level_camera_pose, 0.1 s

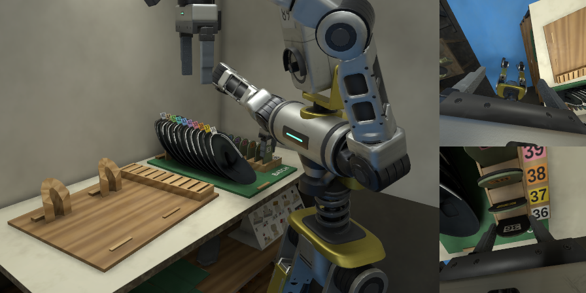R 210 536 1554, -8 99 7, 63 0 78, 68. L -44 96 736, 0 100 0, -36 0 93, 110. Base. Camera 628, 0 31 95, 100 -1 0
R552634638492599507563500578068 L489524434500600500464500593110 B500500500

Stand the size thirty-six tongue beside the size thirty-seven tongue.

R552634638492599507563499578083
